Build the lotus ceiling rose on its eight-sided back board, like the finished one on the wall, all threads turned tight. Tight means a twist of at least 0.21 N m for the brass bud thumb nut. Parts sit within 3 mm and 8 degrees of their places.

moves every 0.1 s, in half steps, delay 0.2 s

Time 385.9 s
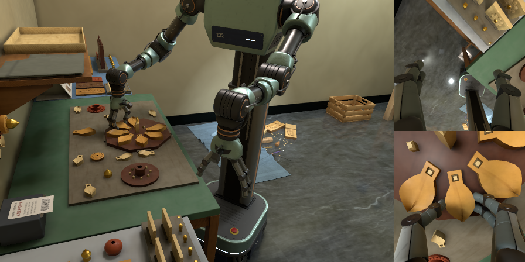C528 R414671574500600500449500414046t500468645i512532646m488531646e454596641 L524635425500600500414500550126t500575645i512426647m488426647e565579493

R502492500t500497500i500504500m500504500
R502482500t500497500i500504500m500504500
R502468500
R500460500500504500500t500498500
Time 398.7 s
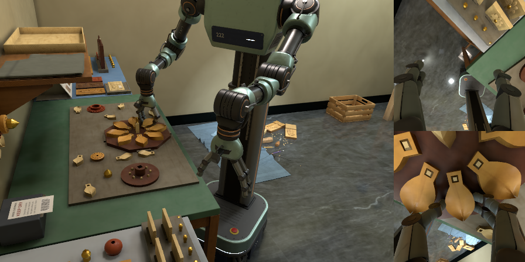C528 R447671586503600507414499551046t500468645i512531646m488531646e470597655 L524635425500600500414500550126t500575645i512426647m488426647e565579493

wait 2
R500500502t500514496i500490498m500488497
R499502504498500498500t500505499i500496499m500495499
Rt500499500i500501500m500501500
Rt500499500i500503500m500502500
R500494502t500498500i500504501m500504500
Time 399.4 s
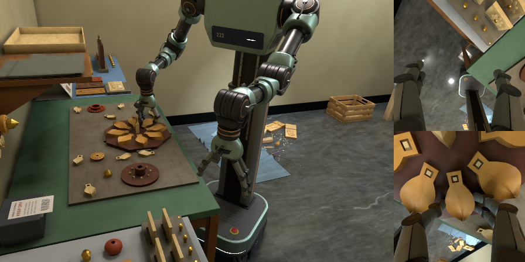C528 R447671586504600507414500551047t500467645i512531646m488531646e470596655 L524635425500600500414500550126t500575645i512426647m488426647e565579493

R502484502t500497500i500506501m500505500
R502462502t500496500i500505501
R503444496i500503500
R503432476500502500500i500501500
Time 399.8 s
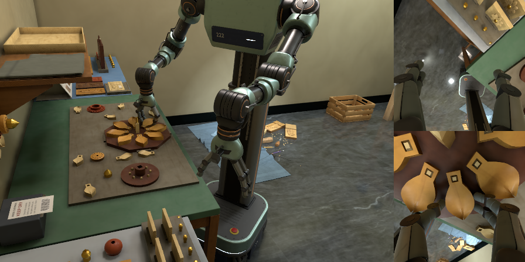C528 R446670586504600507414500551053t500465646i512535647m488535646e468595656 L524635425500600500414500550126t500575645i512426647m488426647e565579493

R505430450m500501501
R506438416498504502500
R509454392498506502500
R511474380498506502500
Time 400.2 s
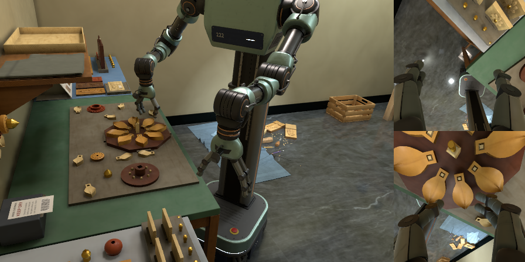C528 R447657581504600506415500552059t500462646i512538647m488537646e462593654 L524635425500600500414500550126t500575645i512426647m488426647e565579493

R513496381500506502500
R513514377498506502500
R512528368498506502500
R511536366497506504500
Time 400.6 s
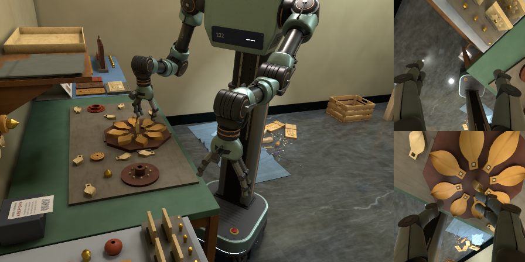C528 R448651556504600505417500556059t500462646i512538647m488538647e478612624 L524635424500600500414500550126t500575645i512426647m488426647e565579493

R511538364495506503500
R512534360495506503500
R511526364495506503500
R510520370495508503500
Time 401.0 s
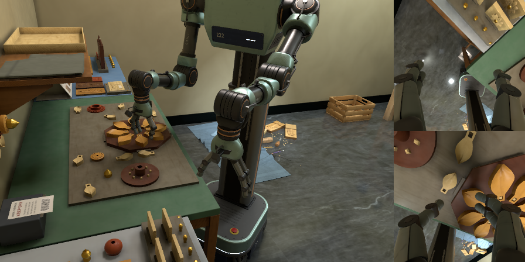C528 R451658526503600503420500559059t500462646i512538647m488538647e489612592 L524635424500600500414500550126t500575645i512426647m488426647e565580493

R508514382495508503500
R506508400495506503500
R504506426
R502506456496504501500
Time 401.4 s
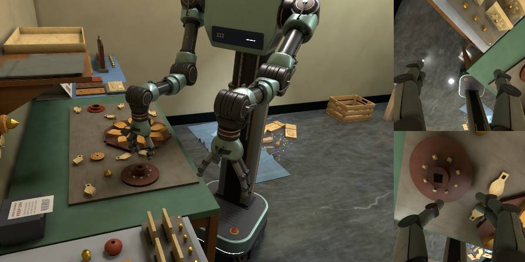C528 R453663498501600502422500563059t500462646i512538647m488538647e487602569 L524635424500600500414500550126t500575645i512426647m488426647e565580494

R501506482
R498504498
R499502504500500500500
hold
